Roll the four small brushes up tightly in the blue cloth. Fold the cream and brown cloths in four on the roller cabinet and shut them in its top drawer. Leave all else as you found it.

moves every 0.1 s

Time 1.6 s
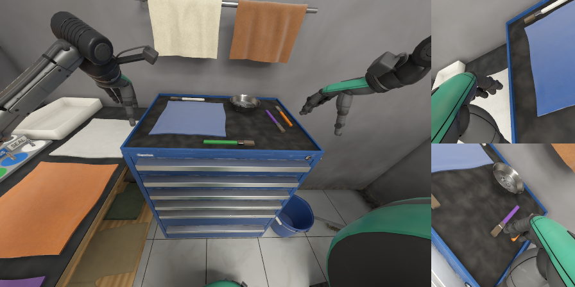C541 R580553342500600500464500593096t515488623i521606624m504606625r487607622l472604602e618562266 L437559351500600500537500407096t515512623i521394624m504394625r487393622l472396602e407551264 E479533

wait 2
Re500499498 L500501500e500499499
R500501500e500497496 Le500496497
Re500495494 Le501494495
Re500493492 Le501492494
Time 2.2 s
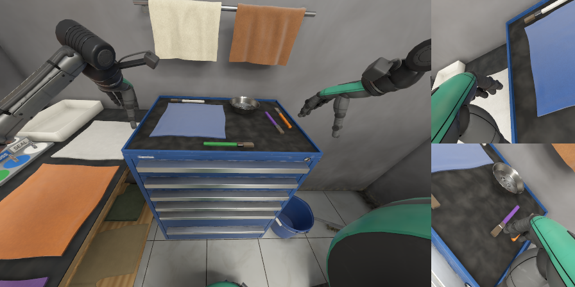C540 R579555343500600500464500593096t515488623i521606624m504606625r487607622l472604602e618563265 L437562352500600500537499407096t515512623i521394624m504394625r487393622l472396602e407552264 E479533

Re500492491 Le501491493
Re499490490 Le502489492
Re499489489 L500501500e502488492
Re499488488 Le502487491
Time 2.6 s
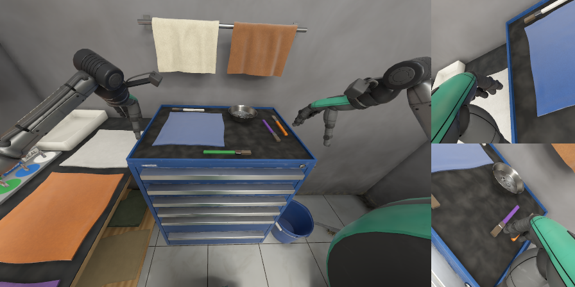C538 R578563347500600500463500593096t515488623i521606624m504606625r487607622l472604602e616567265 L436570355500600500537499407096t515512623i521394624m504394625r487393622l472396602e407556264 E479533

R499501499e499488488 Le502487491
Re499487488 Le502485491
Re499486488 Le502485492
Re499486489 Le502486492
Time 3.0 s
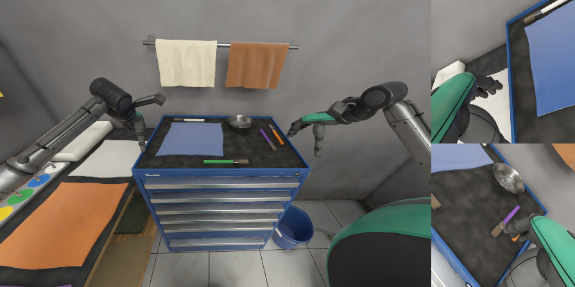C537 R577573350500600500463500593096t515488623i521606624m504606625r487607622l472604602e615572264 L434580358500600499537499407096t515512623i521394624m504394625r487393622l472396602e406560264 E479533

R500500500e499486489 Le503486493
Re498486489 Le503486493
Re498487490 L500499500e503486494
R500500499e499488491 Le502488495
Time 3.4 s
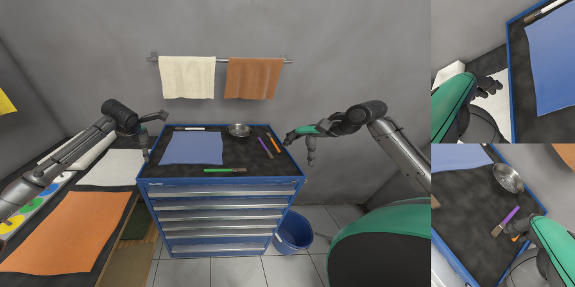C535 R576583353500600500463500593096t515488623i521606624m504606625r487607622l472604602e613576263 L433590361500600499537499407096t515512623i521394624m504394625r487393622l472396602e406564264 E479533

R500499499e499490493 Le502490496
Re499492495 L500500500e501492497
Re499494496 Le501493498
L500499500
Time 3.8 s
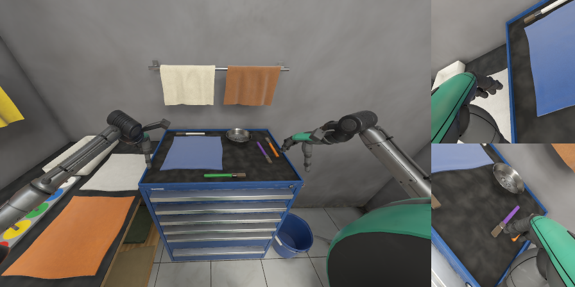C535 R575589354500600500463500593096t515488623i521606624m504606625r487607622l472604602e612577262 L433595362500600499537499407096t515512623i521394624m504394625r487393622l472396602e407565264 E479533

hold
hold
hold
hold
hold
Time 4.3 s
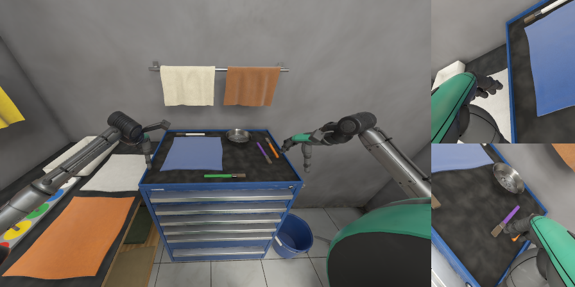C535 R575589354500600500464500593096t515488623i521606624m504606625r487607622l472604602e612578261 L433596362500600499537499407096t515512623i521394624m504394625r487393622l472396602e407566264 E479533

L499499499
L498499497 B501500498
L496499494500499500500 B503499496
L495499492 B505498494
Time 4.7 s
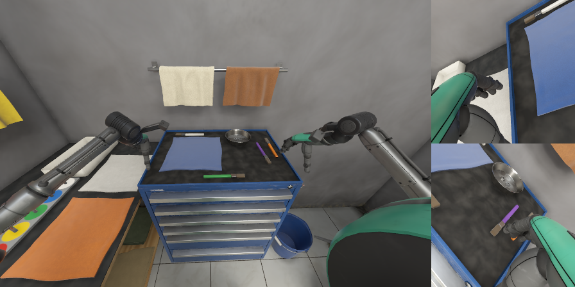C535 R575589354500600500464500593096t515488623i521606624m504606625r487607622l472604602e612578262 L431595361500600500538500408096t515512623i521394624m504394625r487393622l472396602e406566263 E479533

L493500491500498500500 B506498493
L492500489500498500500 B507498491
L490500486500498500500 B508498489
L488499482500497500500 B510497487
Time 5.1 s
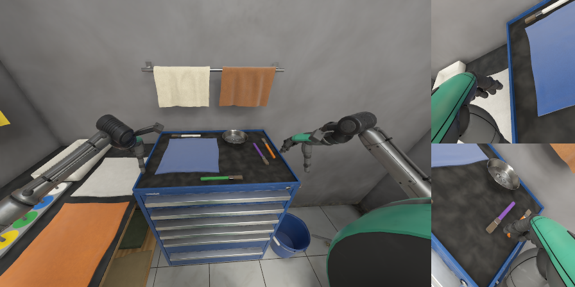C535 R575589354500600500464500593096t515488623i521606624m504606625r487607622l472604602e612578262 L428595356500600500541500409096t515512623i521394624m504394625r487393622l472396602e402567258 E479533

L488500480499497500500 B511496486
L487500479499497500500 B513496484
L486500478499497500500 B513496483
L485500476500496500500 B514496481
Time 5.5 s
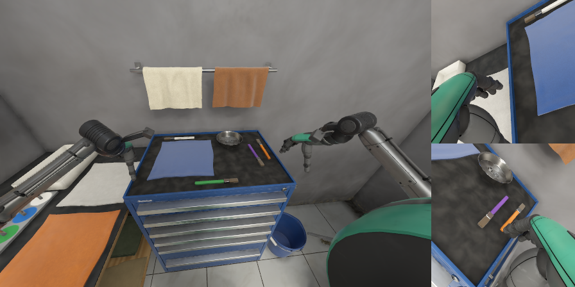C535 R575589354500600500464500593096t515488623i521606624m504606625r487607622l472604602e612578261 L422595347500600500545500411096t515512623i521394624m504394625r487393622l472396602e396569251 E479533

R499499500 L484500473500496499500 B515495481
L485500471499496500500 B516495479
L484499471499496500500e484497475 B516494479
L484500471499496500500 B517494478
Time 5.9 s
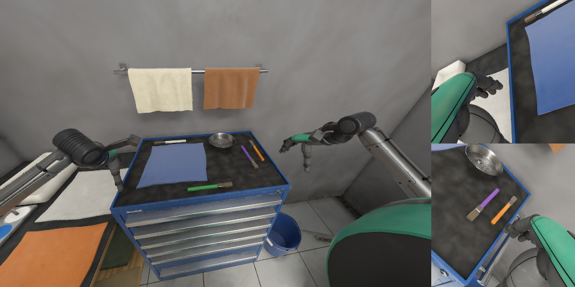C535 R575589354500600500464500593096t515488623i521606624m504606625r487607622l472604602e612578262 L416596335500600500550500413096t515512623i521394624m504394625r487393622l472396602e390570241 E479533

L485500469500495500500 B518494478
L485501469499495500500 B517495478
L485500469499496500500 B517495478
L486499468500496499500 B517495478
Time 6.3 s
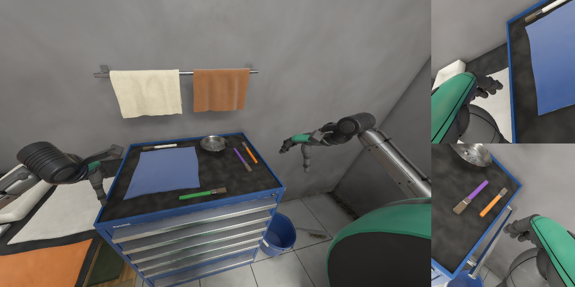C535 R575589354500600500464500593096t515488623i521606624m504606625r487607622l472604602e612578262 L410596323500600500555500417096t515512623i521394624m504394625r487393622l472396602e384569229 E479533

L487499468500496500500 B517494478
L488500470499496500500 B516495479
L489500470499496500500 B516495479
L489500471500496500500 B515495480
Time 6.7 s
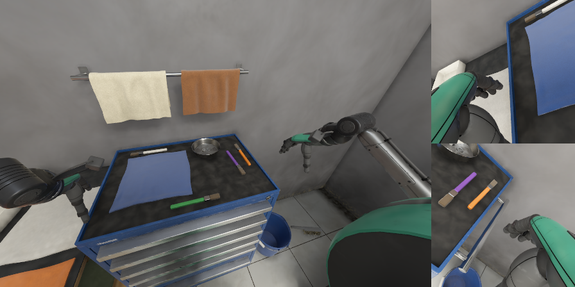C535 R575589354500600500464500593096t515488623i521606624m504606625r487607622l472604602e612578261 L405596310500600500560500420096t515512623i521394624m504394625r487393622l472396602e380566217 E479533

L489500472500496500500 B514495482
L491499474499496500500 B513496483
L493499476499497499500 B513496484
L494500479499497499500 B512496485
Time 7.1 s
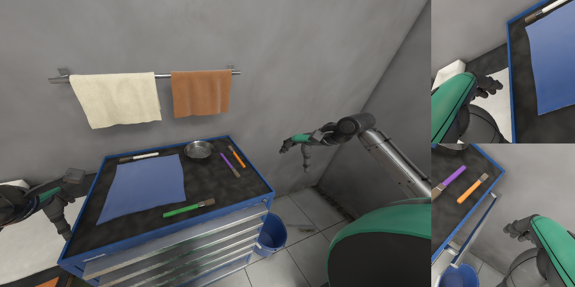C535 R575589354500600500464500593096t515488623i521606624m504606625r487607622l472604602e612578262 L402596300501600500564500423096t515512623i521394624m504394625r487393622l472396602e377560207 E479533

L494500481 B510497487
L495500483500498500500 B508497488
L496499485500498500500 B507498491
L497499487500498500500 B506498492
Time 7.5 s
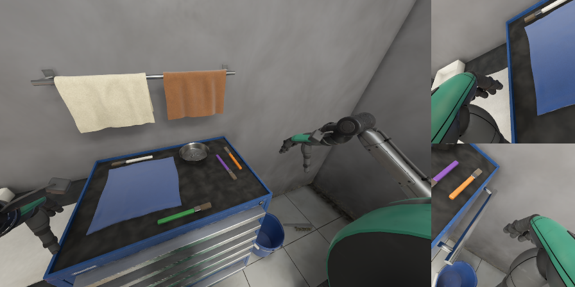C535 R575589354500600500464500593096t515488623i521606624m504606625r487607622l472604602e612578262 L400596294500600500566500425096t515512623i521394624m504394625r487393622l472396602e376554200 E479533

L498499491 B505499494
L498500495
L499500498 B502500499
hold
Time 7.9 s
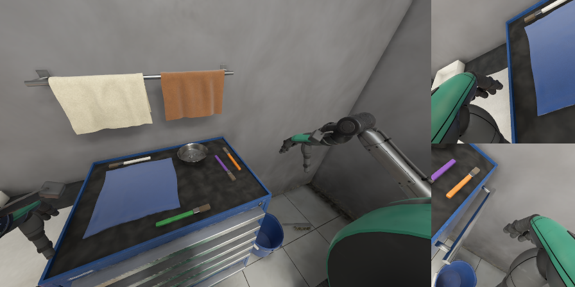C535 R575589354500600500464500593096t515488623i521606624m504606625r487607622l472604602e612578261 L400596292500600500567500425096t515512623i521394624m504394625r487393622l472396602e376551197 E479533

hold
hold
E506501
E526504
E554508
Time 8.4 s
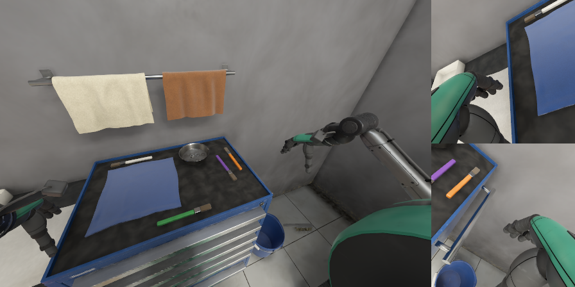C535 R578589352500600500466500594096t515488623i521606624m504606625r487607622l472604602e613578259 L401596294500600500565500424096t515512623i521394624m504394625r487393622l472396602e375551200 E480533

E577512
E581513
E561510
hold
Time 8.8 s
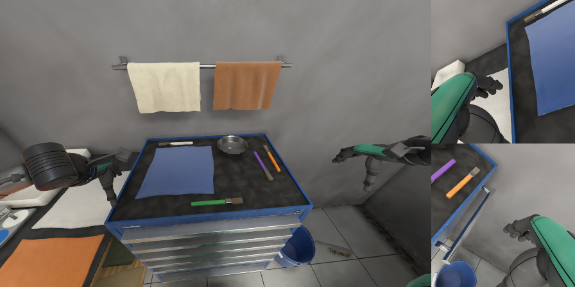C538 R611588324500600500495500600096t515488623i521606624m504606625r487607622l472604602e617577224 L425595321500600500539500408096t515512623i521394624m504394625r487393622l472396602e373550238 E497536

hold
hold
hold
hold
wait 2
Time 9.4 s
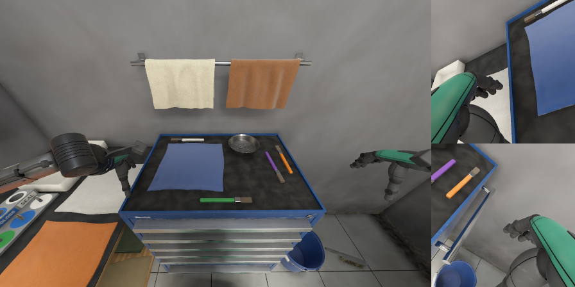C538 R616588318500600500500500600096t515488623i521606624m504606625r487607622l472604602e617576219 L430595324500600500535500406096t515512623i521394624m504394625r487393622l472396602e373550245 E500536

B505500500
B513500500
B520500500
B520500500
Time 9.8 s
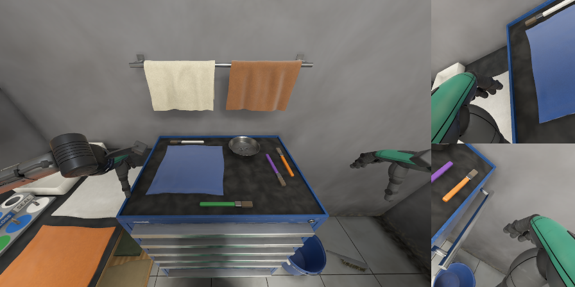C538 R616588318500600500500500600096t515488623i521606624m504606625r487607622l472604602e617576218 L430594325500600500535500406096t515512623i521394624m504394625r487393622l472396602e373550244 E500536

B513500500
hold
hold
hold
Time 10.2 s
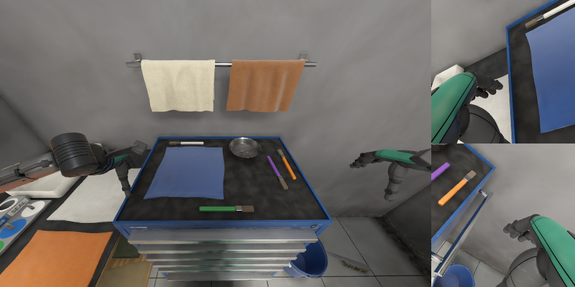C538 R616588318500600500500500600096t515488623i521606624m504606625r487607622l472604602e617576219 L430594325500600500535500406096t515512623i521394624m504394625r487393622l472396602e373550245 E500536

hold
hold
hold
hold
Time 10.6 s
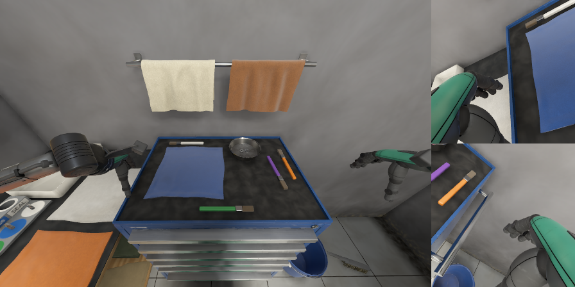C538 R616588318500600500500500600096t515488623i521606624m504606625r487607622l472604602e617576218 L430595324500600499535499406096t515512623i521394624m504394625r487393622l472396602e373550244 E500536

hold
hold
hold
hold
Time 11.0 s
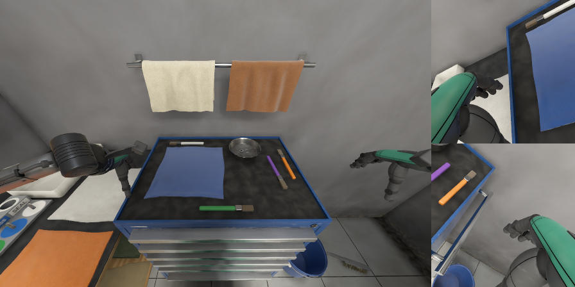C538 R616588318500600500500500600096t515488623i521606624m504606625r487607622l472604602e617576219 L430595324500600500535500406096t515512623i521394624m504394625r487393622l472396602e373550245 E500536

Li499500500m500510500r500504501
Li497500500m500534493r500524499l501512505
Li495500500m501555471r501558481l504543504
Li495500500m502549457r502560455l507563481
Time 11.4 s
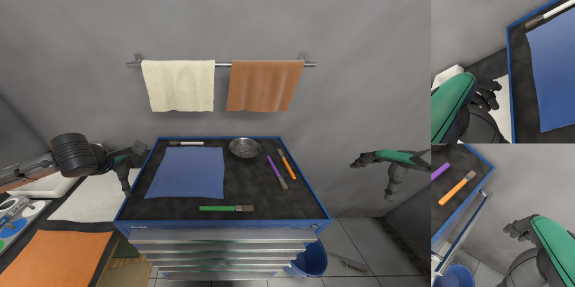C538 R616588318500600500500500600096t515488623i521606624m504606625r487607622l472604602e617576219 L430595324500600500535500406079t515512623i517395624m505441608r488437613l474425609e373550245 E500536

Lm502527461r503539450l506550456
Ll503523457
Lm500502493r501501488l500502475
Lm500501495r500500496l500500494
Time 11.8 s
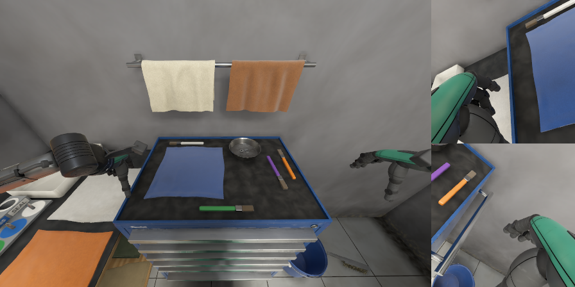C538 R616588318500600500500500600096t515488623i521606624m504606625r487607622l472604602e617576218 L430595324500600500535500406072t515512623i515395624m506456578r490461570l478462562e373550245 E500536

Lr500499496l500499496
hold
Lm500500499r500500498l501500498
Lr500500499l501500500
Ri499500500m500491500r500498500
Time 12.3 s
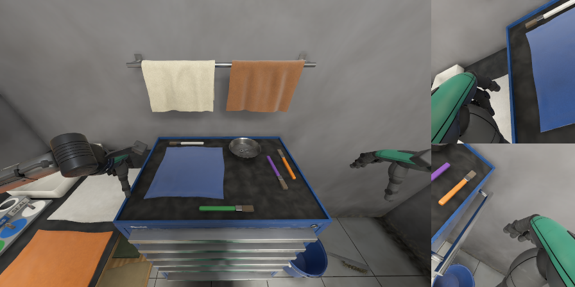C538 R616588318500600500500500600096t515488623i521606624m504606625r487607622l472604602e617576219 L430595324500600500535500406072t515512623i515395624m506457574r490460566l479461560e373550245 E500536

Ri497500500m500470494r500475500l501490505
Ri495500500m501447474r501445484l504460505
Ri495500500m502449453r502441459l507438484
Rm502470457r502461446l506448457
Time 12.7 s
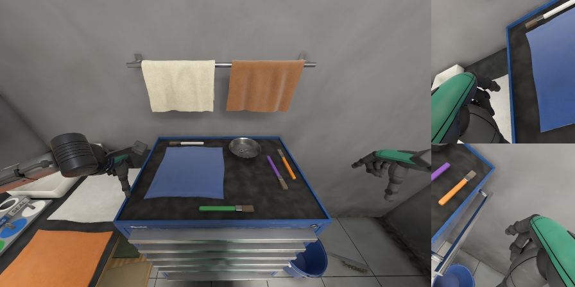C538 R616588318500600500500500600073t515488623i516605624m505547590r489545594l477551599e617576219 L430595324500600500535500406072t515512623i515395624m506457574r490460566l479461560e373550245 E500536

Rr502487462l503475456
Rl500497475
Rm500499498r500500495l500500493
Rr500500498l501500498
Rl501500498
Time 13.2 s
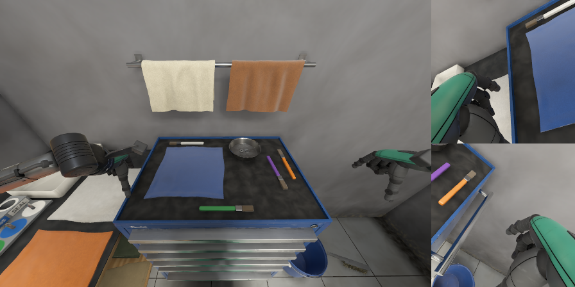C538 R616588318500600500500500600072t515488623i515605624m506543575r490540566l479538563e617576219 L430595324500600500535500406072t515512623i515395624m506457574r490460566l479461560e373550245 E500536

Rl501500498
Rt500502501i500494502l500501497 Lt500498501i500506502
R493500503500494500500t500507502i500487502 L504500508500501500500t500493502i500513502
R485501508500487500500t500512501i500484498 L509500517500503500500t500488501i500516498
R480502511500483500500t500513501i500488496 L513501524500505500500t500487501i500512496
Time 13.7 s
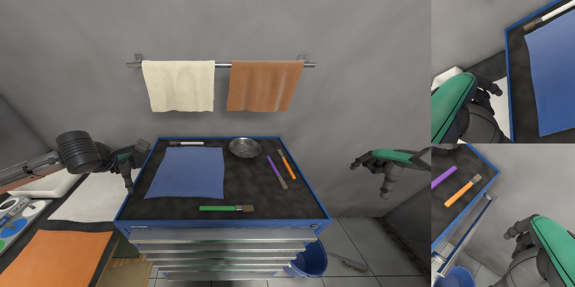C538 R613588320500600500492500600059t515493624i515592626m506543575r490540566l479539560e617576220 L431595328500600500533499406059t515507624i515408625m506457574r490460566l479461560e375553248 E500536

R479502512500482500500t500510500i500491489 L514501525500505500500t500490500i500509489
R479502511500482500500i501489485 L514501525500505500500i501511484
R479501511500482500500t500501497i501489487 L513500524501505500500i501511487
R479501511500482501500t500505493i501490493 L513501524501505500500t500501497i501510493
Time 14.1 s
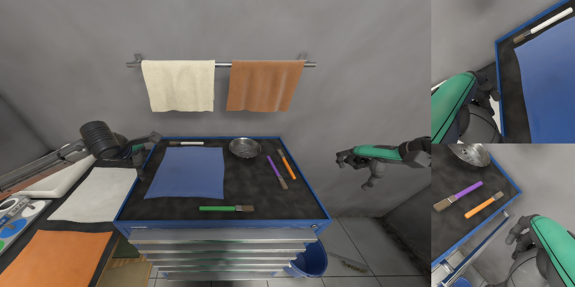C538 R605589324501600499467501594041t515504624i516577610m506543575r490540566l479539559e620571225 L437595337501600499526499404041t515496625i516423609m506457574r490460566l479461560e380561257 E500536

R478501511501482501500t501510485i500498498 L513501524501504500500t500496493i500503498
R478502511501482501500t501511484i501496500 L513501525500504500500t501490486i501504500
R478502511500483500500t501510488e508481515 L513500525501504500500t501489484
R478502511500483500500t500509495e508477517 L513500524501505500500t500490487
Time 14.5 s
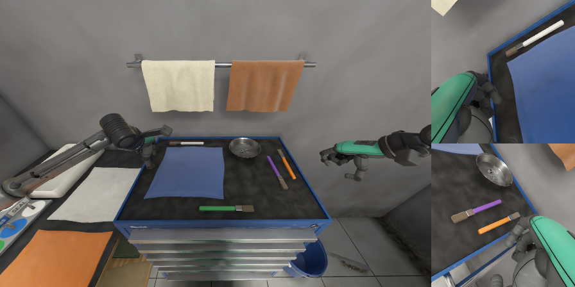C538 R596590329501600500445501583026t516516608i517572608m506543575r490540566l479539559e623565231 L442596347500600499520499402029t516486612i517428608m506457574r490460566l479461560e387566266 E500536

R478502511500482501500t499502500i500495499m500500499r500500499 L513501524501505500500t501491494i500501500
R479501511501482501500t500499500i500499500r500501500 L512502524501504500500t499499501i500504499l500500499
R480502511501482501500t501502499r500500501 L512503524500504500500t500501500i500501500l499500500
R479502512501482500500i500499499r499500500 L511504525500504500500t501497499l499500500
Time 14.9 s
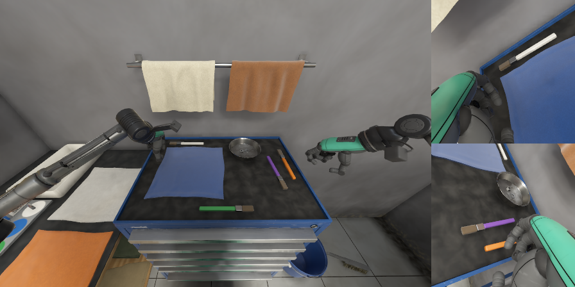C538 R588591333500600500426500567022t516519607i517569608m506543574r490540566l479539559e625559240 L447597357500600499514499401022t516481608i517431607m506457574r490460566l479461559e393568273 E500536

R478502512500482500500t500500499i500501500m500500501r500499500 L510506525501503500500t501496497i501502499m500500499r500500499l500500499
R478504513500482500500t500502500 L508508525501503500500t500500499i499499500m500499500r500499500l501500500
R479507514500482500500 L508507525501503500500t500499500i499499500m500499500
R481509515500482500500r500501500 L508507525501503500500i499498501m500500501r500500501
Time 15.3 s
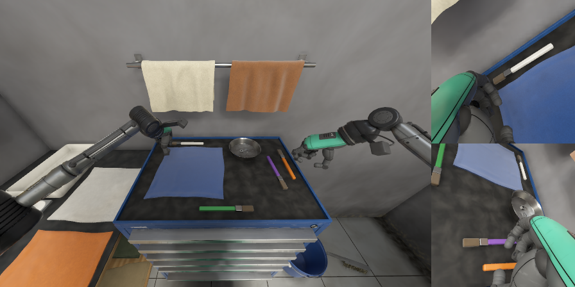C538 R579593338500600500411500546019t517522606i517570608m506543575r490540566l479539559e619566252 L451599368500600499509499400021t517479606i517430607m506456574r490459566l479461559e400570279 E500536

R482510515500483500500 L508508525501503500500
R482512515501483500500 L508508525501503500500
R482513516501482500500 L508508525500503500500
R482512516500482500500 L508507525501503500500
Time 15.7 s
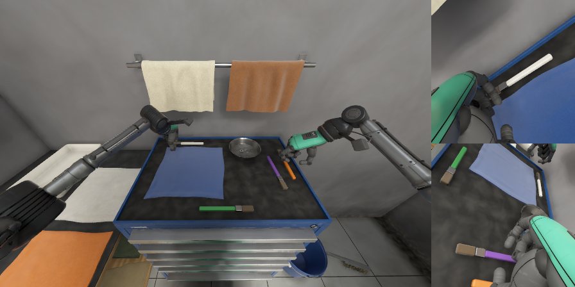C538 R572598345500600500403500523018t517523606i517570608m506543575r490540566l479539559e611571264 L454603378500600499505499400019t517477606i517430608m506456575r490460566l479461560e407570285 E500536

R482512516500482500500 L508507525501503500500
R482512515500482500500 L508508525501503500500
R482512515500483500500 L508507524501503500500
R487508510501488500500 L506505516
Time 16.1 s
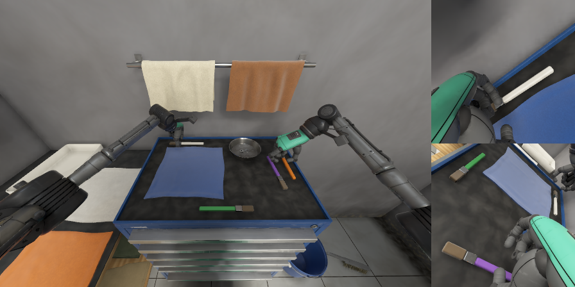C538 R565603351499600499400499498018t517523606i517570608m506543575r490540566l479539559e601572276 L458606388500600499501499400019t517477606i517430608m506456575r490460566l479461560e416569290 E500536

L503502507
R500500500
R501499499500500499500
L499499499500500500500
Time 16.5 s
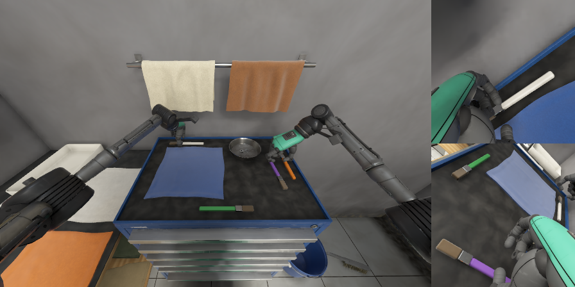C538 R563604352500600500400500493018t517523606i517570608m506543575r490541566l479539559e599572278 L458607390500600500500500400019t517477606i517430608m506456575r490460566l479461560e418568291 E500536

hold
hold
hold
R501510498 L500505511
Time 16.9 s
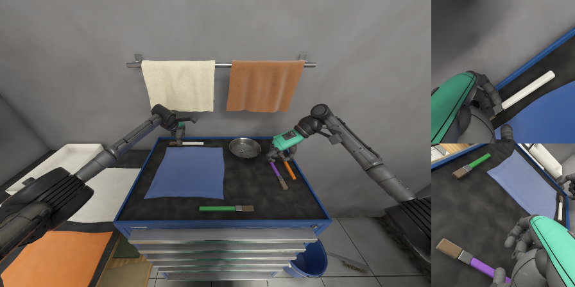C538 R563604352500600500400500493018t517523606i517570608m506543575r490541566l479539559e599571278 L458607390500600500500500400019t517477606i517430608m506456575r490460566l479461560e418568291 E500536

R502520497500501501500 L500510522
R502525498 L500514526
R502522499 L500515524
R500519499 L500515516
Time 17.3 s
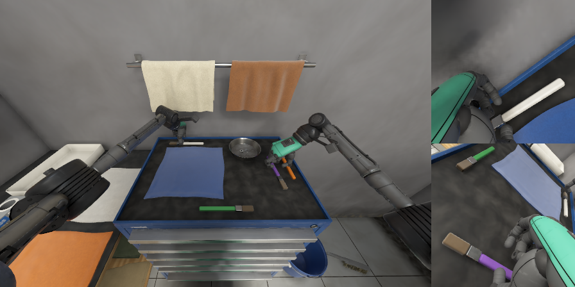C538 R564612351500600500400500494018t517523606i517570608m506543575r490541566l479539559e599574276 L458612399500600499500499400019t517477606i517430608m506456575r490460566l479461560e427565295 E500536

R499515499 L500515507
R499513499 L499515502
R499513500 L499516502i500498500
R500509501 L500511502i500498500
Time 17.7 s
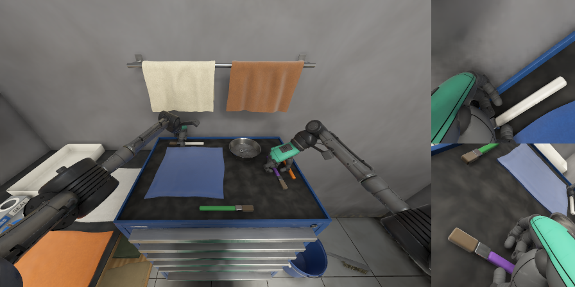C538 R564618351500600500400500494018t517523606i517570608m506543575r490541566l479539559e598576276 L458618401500600500500500400018t517477606i517431608m506456575r490460566l479461560e430566297 E500536

hold
Li500497500
hold
Li500496500
hold
R500501502
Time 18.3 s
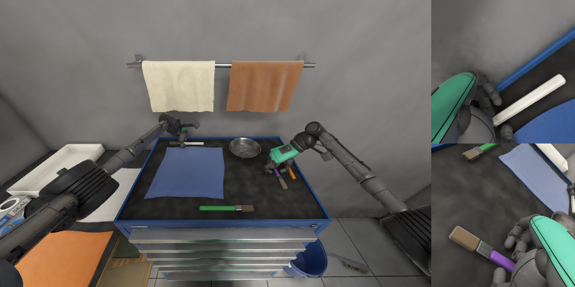C538 R564619352500600500400500494018t517523606i517570608m506543575r490541566l479539559e598576276 L458619401500600501500501400019t517477606i517430608m506456575r490460566l479461560e430567296 E500536

R500501503
Li499496500
hold
R500500502
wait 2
R500501501 Li499496500
hold
R500502501 L500501503
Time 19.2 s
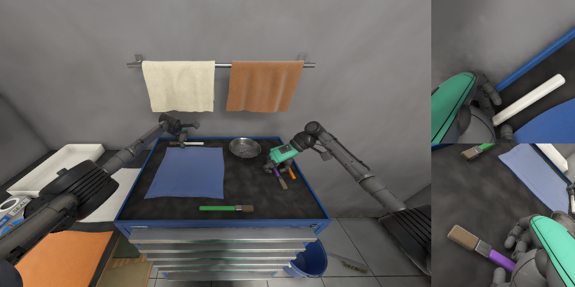C538 R564619352500600500400500494018t517523606i517570608m506543575r490541566l479539559e597576276 L458619401500600501500501400019t517477606i517430607m506456575r490460566l479461560e430567296 E500536

hold
R500503502
Li499495500
R500502502
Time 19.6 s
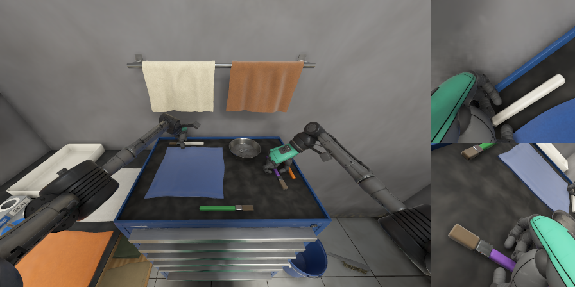C538 R564620352500600500400500494018t517523606i517570608m506543575r490541566l479539559e597577276 L458619401500600502500502400019t517477606i517430607m506456575r490460566l479461560e430567296 E500536

R500502501
hold
R500502502
R500502502 L500501503
R500503502
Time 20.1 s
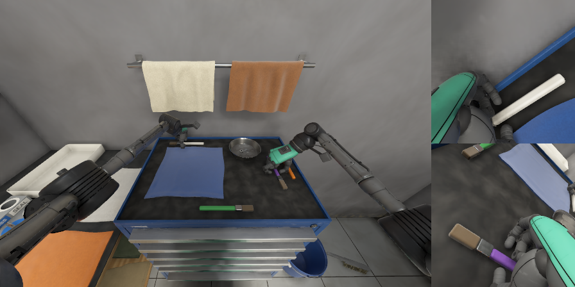C538 R564620352500600500400500494018t517523606i517570607m506543575r490541566l479539559e597577276 L458619401500600502500502400019t517477606i517429607m506456575r490460566l479461560e430567296 E500536

hold
hold
Ri499501501
hold
Li499496501
L500501503
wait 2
L500501502i500497500
Ri499502501 L500502501499501501500
L500502500500501501500i500498499
